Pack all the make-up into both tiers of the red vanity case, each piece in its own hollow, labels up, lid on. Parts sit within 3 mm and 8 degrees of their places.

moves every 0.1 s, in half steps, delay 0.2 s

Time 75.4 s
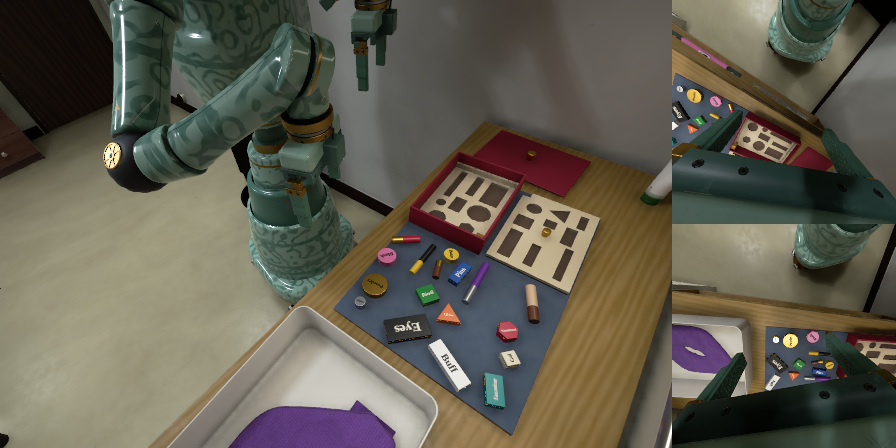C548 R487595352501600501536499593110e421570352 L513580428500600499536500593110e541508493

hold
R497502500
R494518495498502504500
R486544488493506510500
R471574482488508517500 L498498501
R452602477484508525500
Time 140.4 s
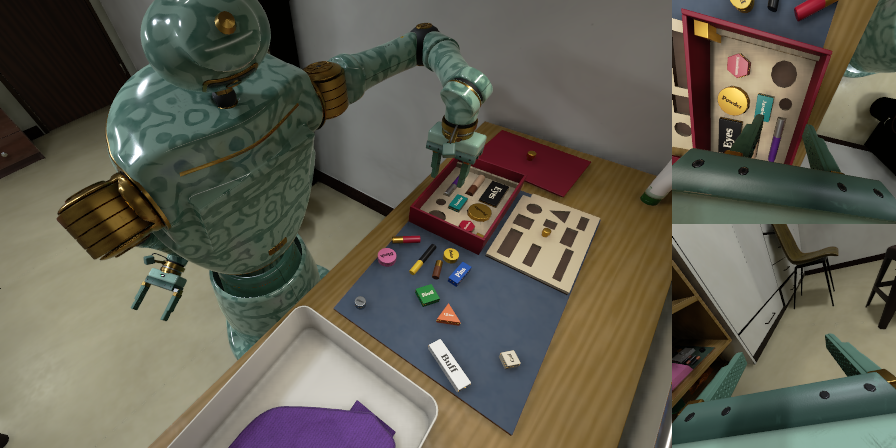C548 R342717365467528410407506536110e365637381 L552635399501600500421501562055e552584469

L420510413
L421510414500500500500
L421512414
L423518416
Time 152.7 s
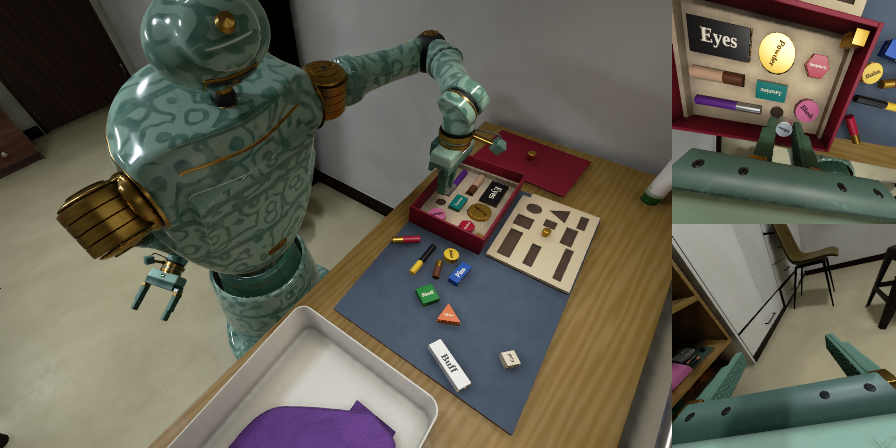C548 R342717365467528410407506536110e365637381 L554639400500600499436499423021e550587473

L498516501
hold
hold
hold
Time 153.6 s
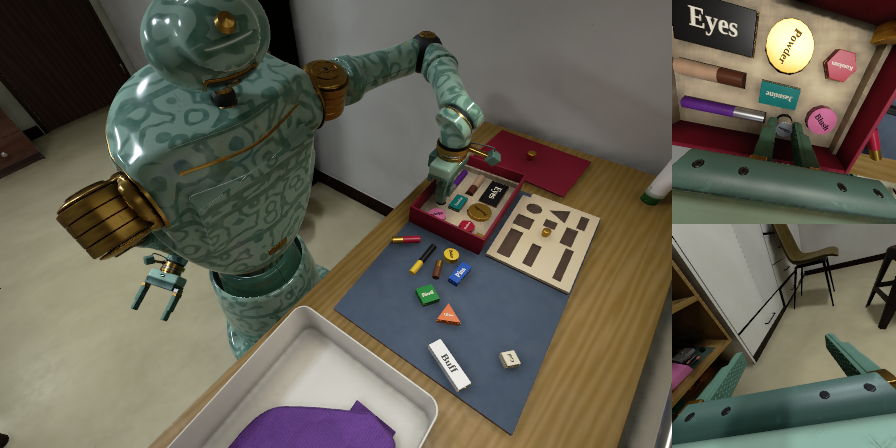C548 R342717365467528410407506536110e365637381 L555649402500600499438499422021e549589475

L500508500
L500504500
hold
hold
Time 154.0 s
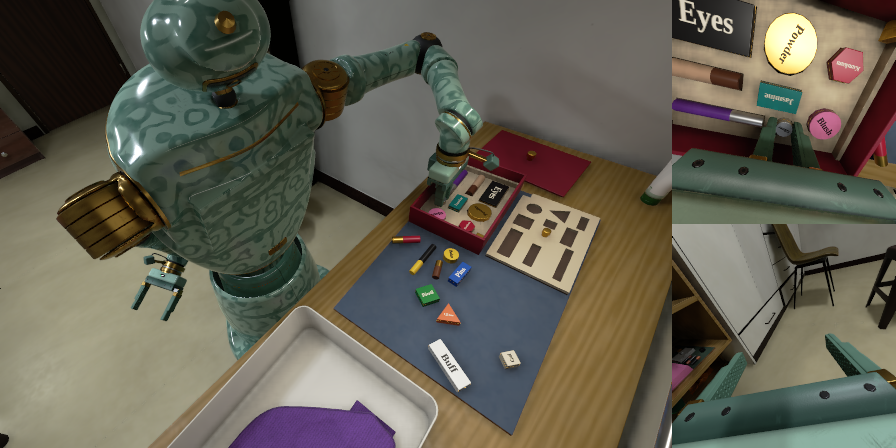C548 R342717365467528410407506536110e365637381 L555651402500600499438499422021e549590475

hold
L499498498500500500510
L499498498500500500508
hold
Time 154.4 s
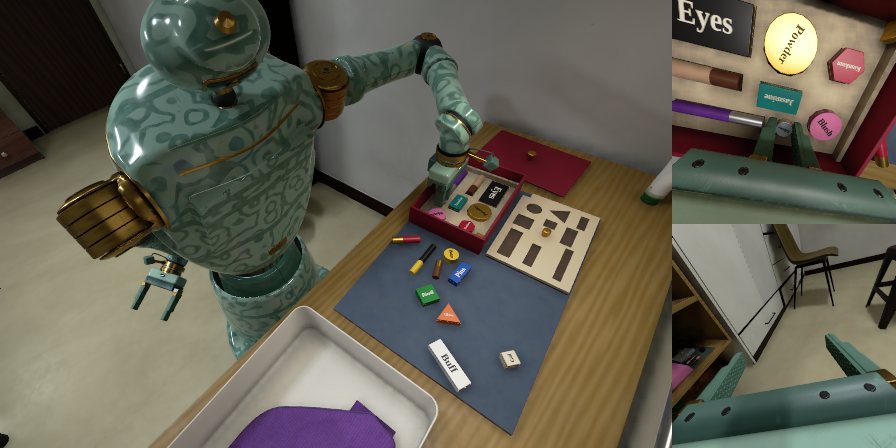C548 R342717365467528410407506536110e365637381 L555651402500600499438499422031e549590474

hold
L498492501
L498476501
L509456495502498499500
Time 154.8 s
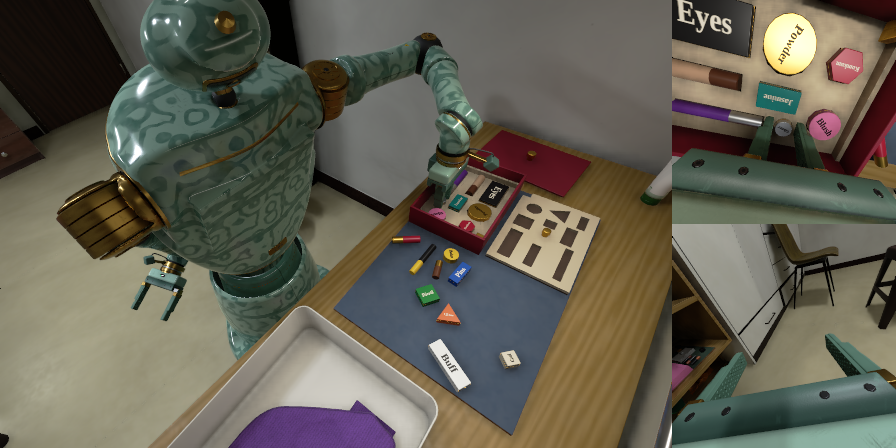C548 R342717365467528410407506536110e365637381 L555651402500600499438499422029e549590474

L525440486502492499500
L548442471500486500500
L571456458500480500500
L587474449500474500500
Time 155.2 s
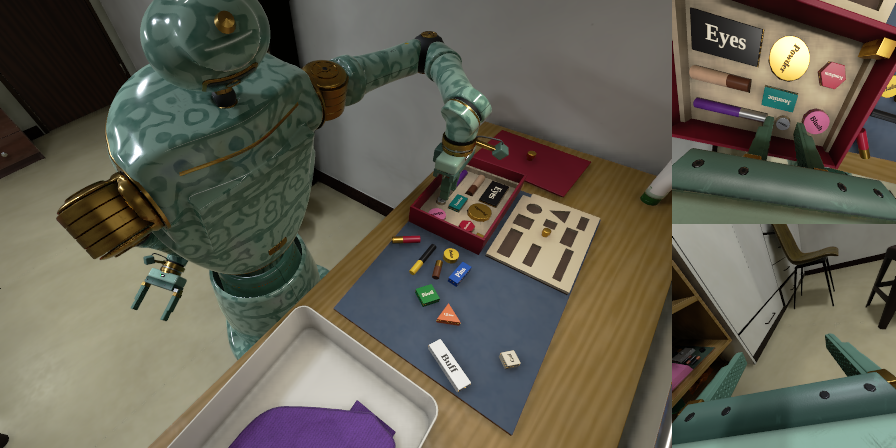C548 R342717365467528410407506536110e365637381 L560640399500600499442500419029e551588471

L593488444500472500500
L596496444502472499500e534500429
L596500444500472497500
L596504444500472497500
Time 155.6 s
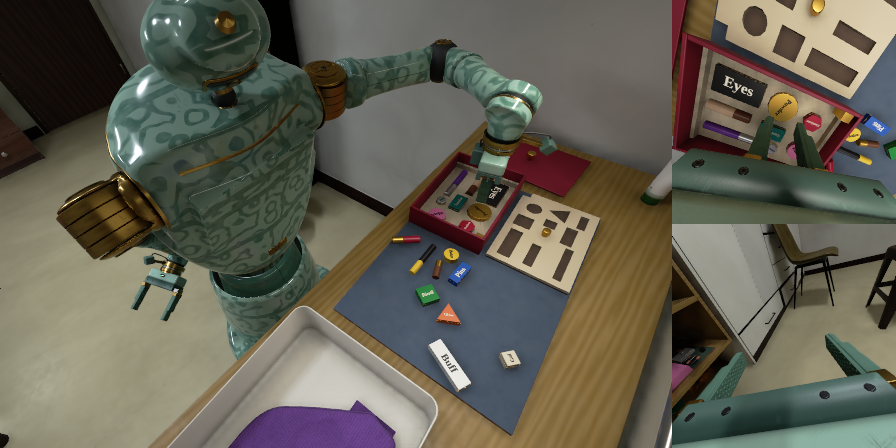C548 R342717365467528410407506536110e365637381 L578637388499600500458499409029e558589457

L596510444499472498500
L588516447500474497500
L576526454500476497500
L557530466500482497500
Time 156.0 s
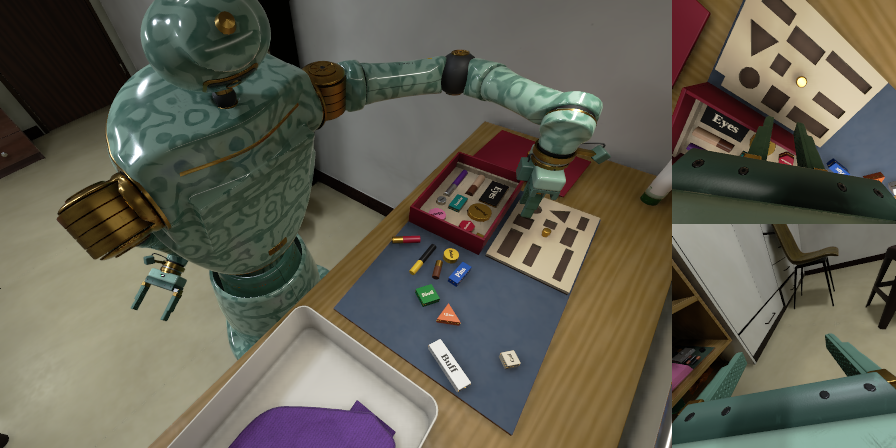C548 R342717365467528410407506536110e365637381 L595638378499600500475499403029e562589444

L535530483
L515522493
L504510499500498497500
hold
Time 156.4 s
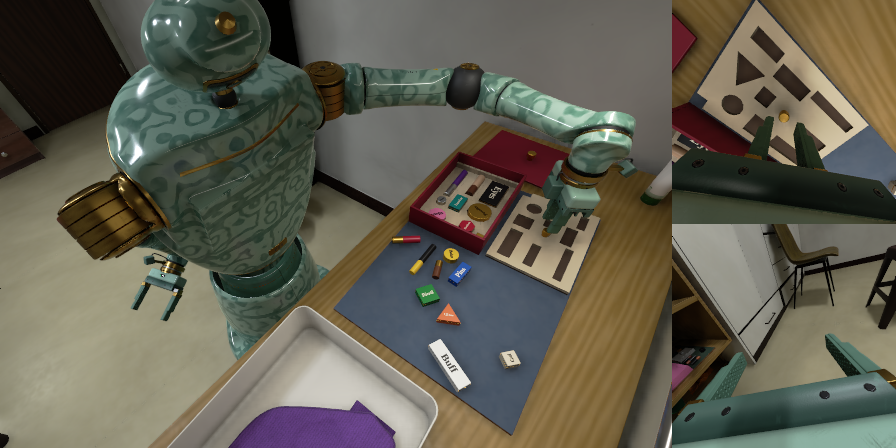C548 R342717365467528410407506536110e365637381 L605643372499600500485500401029e564591431

hold
L500512503
L500522503
L498530501
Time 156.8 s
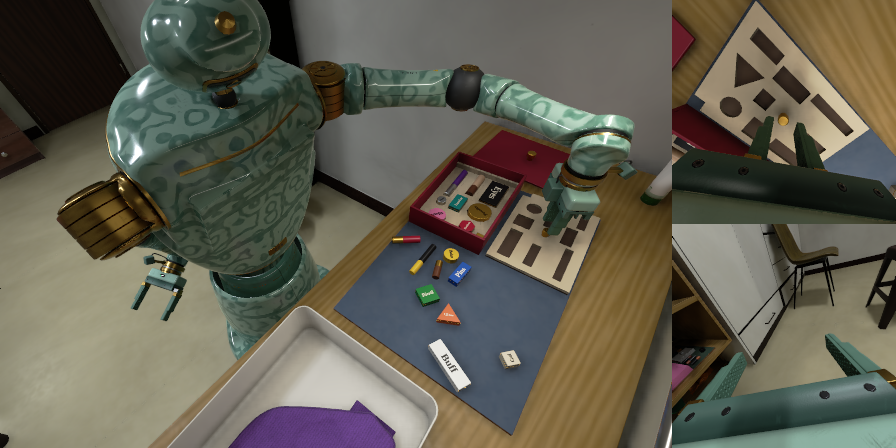C548 R342717365467528410407506536110e365637381 L606644371500600500486500401029e564592431

L500528500
L500518500
L500506500
hold
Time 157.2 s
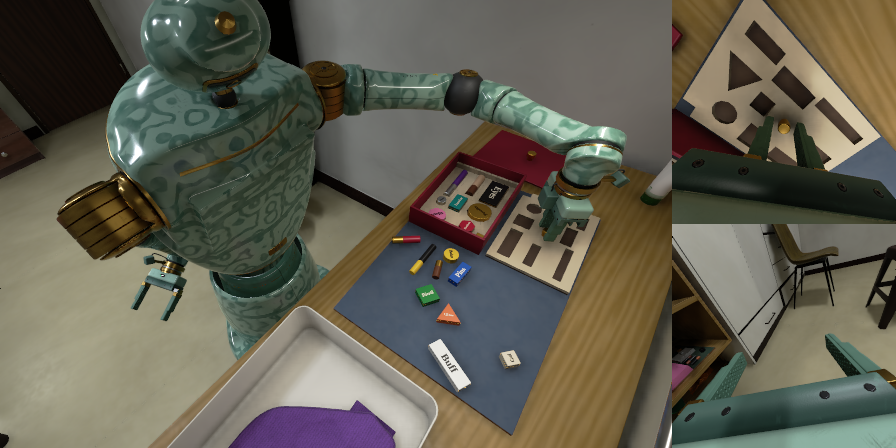C548 R342717365467528410407506536110e365637381 L606650372500600500486500401029e564595431

hold
L500500500500500500471
hold
hold
hold
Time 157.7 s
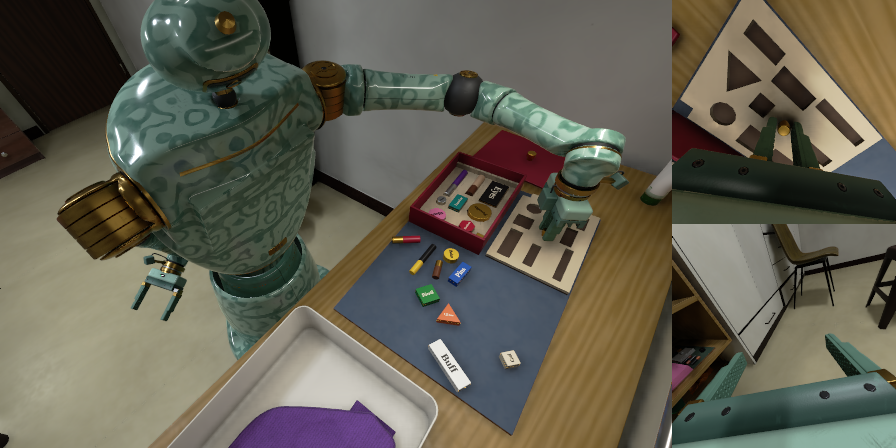C548 R342717365467528410407506536110e365637381 L606651372500600500486500401016e563595431

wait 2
L500482500
L500462500
L498434501499502498500
L494418502500506500500
L490424507500518500500
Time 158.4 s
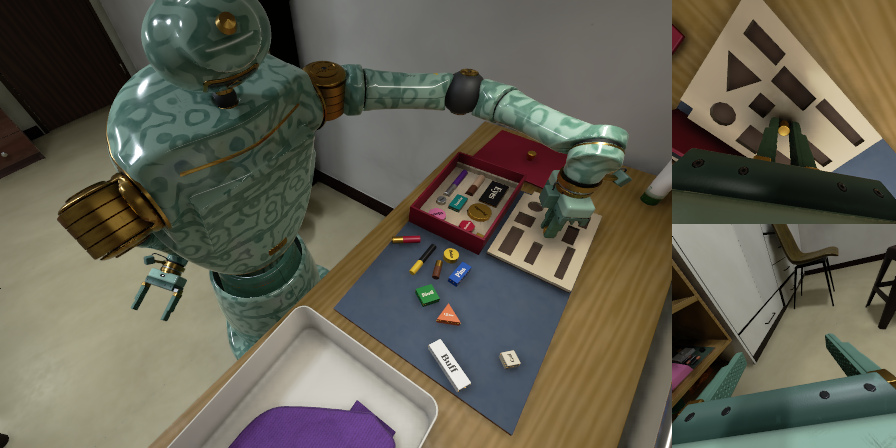C548 R342717365467528410407506536110e365637381 L606647372500600500485500401016e564594431

L487444510500530500500
L485466514500538500500
L484480512500538503500
L484490512500538503500
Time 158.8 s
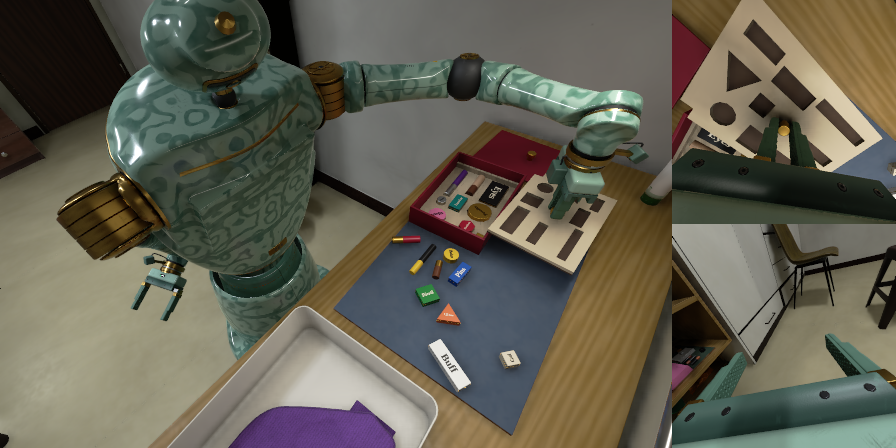C548 R342717365467528410407506536110e365637381 L604633373501600500474500404016e564586433

L484496512500540500500
L483498513500540500500
L483496513500538500500
L481496512500538500500
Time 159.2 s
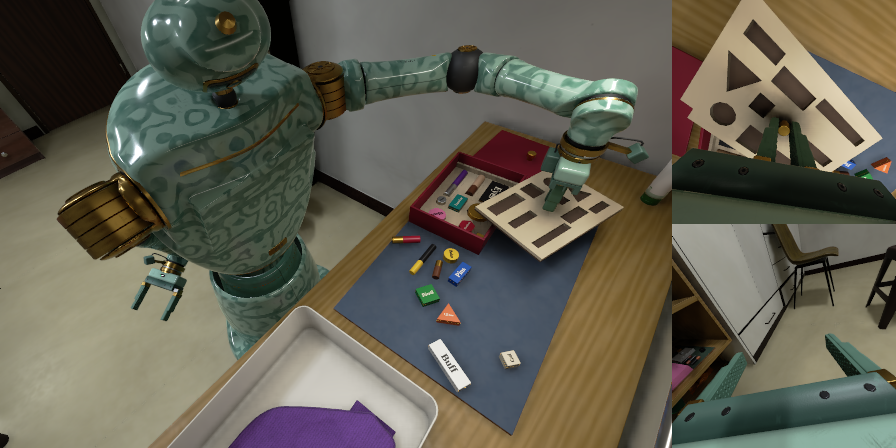C548 R342717365467528410407506536110e365637381 L601631376501600500444500417016e563584438

L484498512500538500500
L484498512500540500500
L484496512500540500500
L483496513500538500500
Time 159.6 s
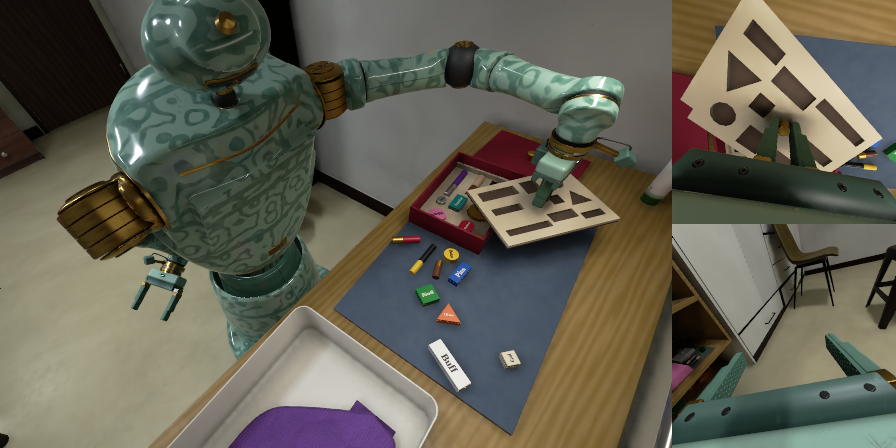C548 R342717365467528410407506536110e365637381 L597631378500600500423500436016e563583442

L483496513501538502500
L483498513501540502500
L483496511500540500500
L483496513498538501500
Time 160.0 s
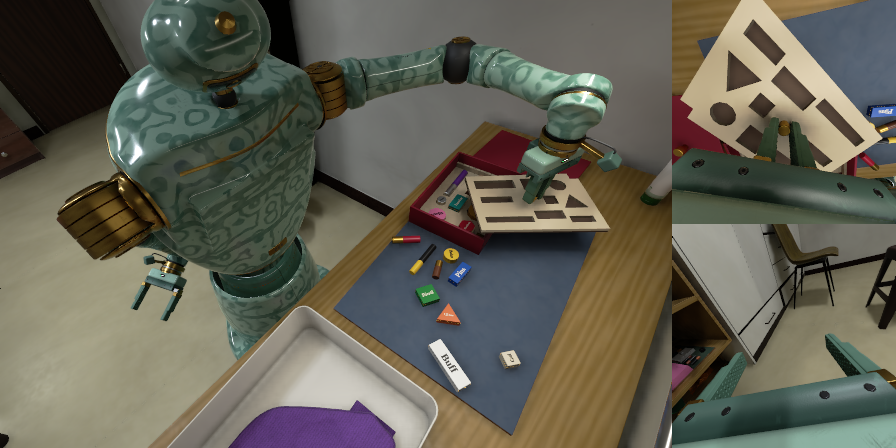C548 R342717365467528410407506536110e365637381 L595631381500600500410500457016e562583445

L483496513498538501500
L483498513500540500500
L484498512500540500500
L484496512500538500500
